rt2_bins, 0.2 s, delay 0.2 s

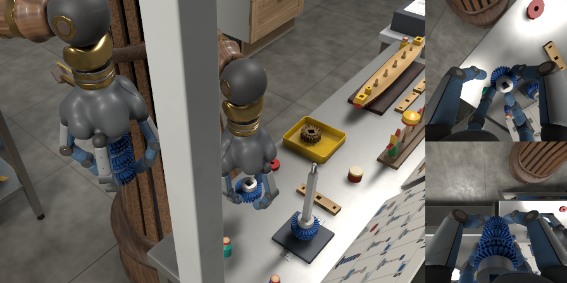R 547 -299 282, 0 0 -100, 38 92 0, 50, tips 0 -33 177, 33 1 176, 0 37 177, -37 0 177. L 557 -57 101, 1 -1 -100, -39 92 -1, 52, tips 0 59 178, 42 0 178, -1 -13 181, -42 0 179. Base. Camera 1134 -376 832, -68 30 -66, 43 90 -3

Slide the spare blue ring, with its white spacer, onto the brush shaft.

0 128 128 128 128 128 128 208 128 128 128 128 128 128 128 128 128 128 128 128 131 130 149 129 127 155 206 128 128 128 128 128 128 128 128 128 128 128 128 128 128 128
